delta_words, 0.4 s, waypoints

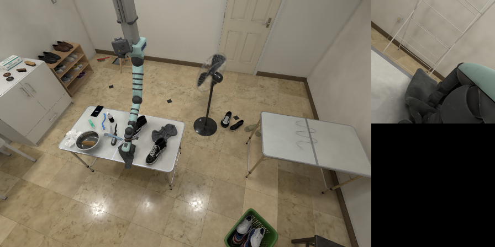R -532 1537 769, -4 98 -21, -19 -21 -96, 4, tips 15 36 125, 21 55 126, 5 56 125, -12 43 56, -28 40 51. Base. Camera 1563, 1 80 60, 100 -1 0

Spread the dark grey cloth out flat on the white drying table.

R right 29 near 7 close 4t504536481i498480491m500484491r500499501l500500500 B500500500
